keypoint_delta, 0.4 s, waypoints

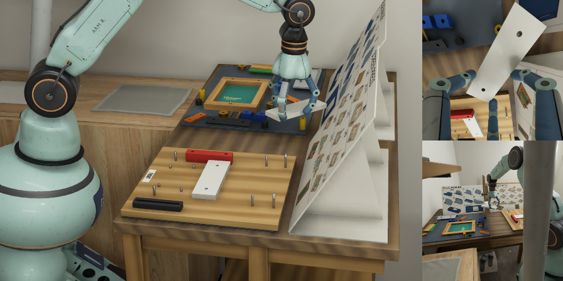R 169 667 1592, -6 100 1, 59 4 -81, 70, tips 0 -42 147, 38 22 146, -37 22 146. Base. Camera 766, -1 42 91, 100 3 0

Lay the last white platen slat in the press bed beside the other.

R427497374495500473508500527t500505499i499496499m501496500
